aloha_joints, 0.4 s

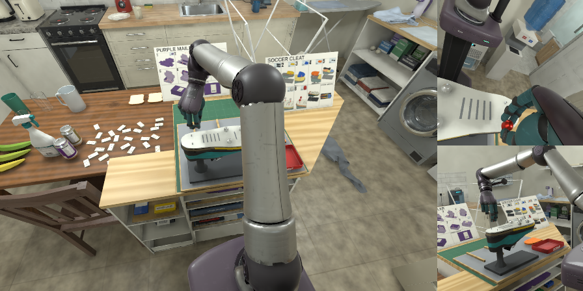R joints 11 45 18 58 12 107 -138, 547 36 260, 0 0 -100, -80 60 0, 10, tips 14 33 124, 24 56 125, 6 60 125, -10 43 57, -22 42 51. Torso joints 752. Base. Camera 17 130 754, 62 -21 -76, -31 -95 0
[0.192, 0.784, 0.309, 1.010, 0.210, 1.867, -2.402, 0.11, 0.014, 0.033, 0.124, 0.024, 0.056, 0.125, 0.006, 0.060, 0.125, -0.010, 0.043, 0.057, -0.022, 0.042, 0.051, 0.752, 0.000, 0.000, 0.000]

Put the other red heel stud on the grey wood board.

[0.413, 0.864, 0.209, 0.858, 0.413, 1.745, -2.051, 0.00, 0.015, 0.041, 0.122, 0.023, 0.053, 0.124, 0.006, 0.054, 0.122, -0.011, 0.043, 0.056, -0.021, 0.041, 0.051, 0.752, 0.000, 0.000, 0.000]
